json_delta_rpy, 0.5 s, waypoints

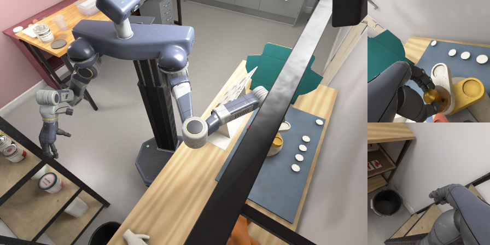R 405 -282 201, 0 0 -100, 100 0 0, 96, tips 15 -12 123, 21 106 124, 4 106 125, -13 107 122, -28 104 102. L 88 674 209, 0 0 -100, 62 -79 0, 23, tips 16 -27 124, 23 -65 125, 6 -66 125, -9 -40 59, -21 -39 53. Base. Camera 745 439 1021, -57 -18 -80, -22 97 -6

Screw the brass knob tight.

{"right": {"position": {"x": 0.3, "y": 0.7, "z": -0.3}, "rotation": {"roll": 0.0, "pitch": -0.1, "yaw": 0.0}}, "left": {"position": {"x": -0.5, "y": -0.1, "z": -0.1}, "rotation": {"roll": 0.2, "pitch": 0.3, "yaw": -46.8}, "grip": 0.09, "thumb": {"thumb_x": 0.0, "thumb_y": -12.8, "thumb_z": -3.0}, "index": {"index_x": -0.9, "index_y": 6.0, "index_z": -1.8}, "middle": {"middle_x": 0.0, "middle_y": 5.9, "middle_z": -2.1}, "ring": {"ring_x": -1.0, "ring_y": -1.8, "ring_z": -2.0}, "little": {"little_x": 0.0, "little_y": -1.0, "little_z": -1.3}}}
